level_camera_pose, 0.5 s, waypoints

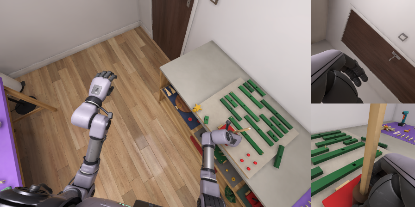R 483 818 111, 25 87 41, 87 -1 -50, 30, tips 16 23 124, 22 67 125, 5 69 125, -12 42 56, -28 40 50. L -214 537 322, 8 72 69, -29 67 -68, 42, tips 15 -18 124, 23 -76 125, 5 -75 125, -13 -76 122, -34 -76 109. Base. Head 13 69. Camera 882, 0 93 36, 100 0 0
R621705278525587541587499450030t500500500i500500500m500500500r500500500l500500500 L447634330508572569471567432042t500500500i500500500m500500500r500500500l500500500 B500500500 E500500

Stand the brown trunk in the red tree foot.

R621705278525588541587499450035t500497500i500501500m500502501l500499501 Lm500501500
